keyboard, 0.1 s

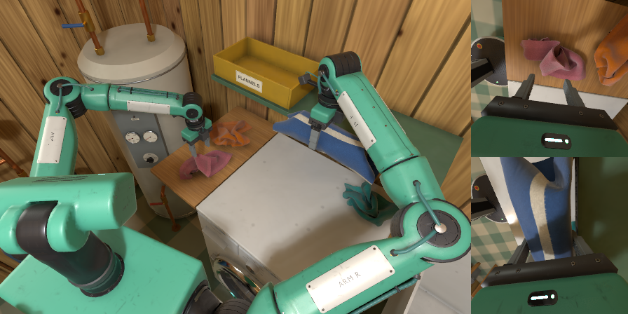R 228 543 552, 1 100 -1, 65 0 76, 81. L -158 760 718, 1 100 1, 65 -1 76, 61. Base. Camera 899, -2 75 66, 100 3 0

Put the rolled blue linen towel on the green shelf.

R> d2 w3 x5
